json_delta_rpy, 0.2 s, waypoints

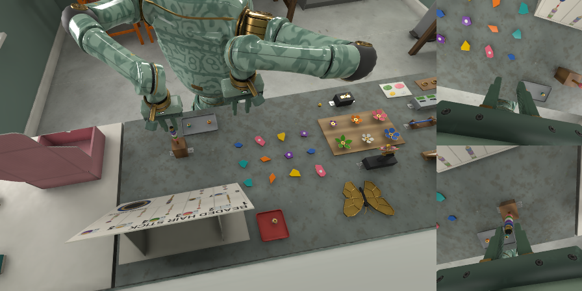R 469 89 180, -1 0 -100, 54 -84 -1, 21. L 338 281 208, 0 0 -100, 58 -82 0, 30. Base. Camera 749 422 756, -42 -24 -87, -42 91 -5

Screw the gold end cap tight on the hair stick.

{"right": {"position": {"x": 0.5, "y": 0.2, "z": 0.4}, "rotation": {"roll": 0.0, "pitch": 0.0, "yaw": -25.0}, "grip": 0.07}, "left": {"rotation": {"roll": 0.1, "pitch": 0.0, "yaw": 0.0}}, "base": {"forward": 0.0, "left": 0.1, "turn_left": 0.0}}
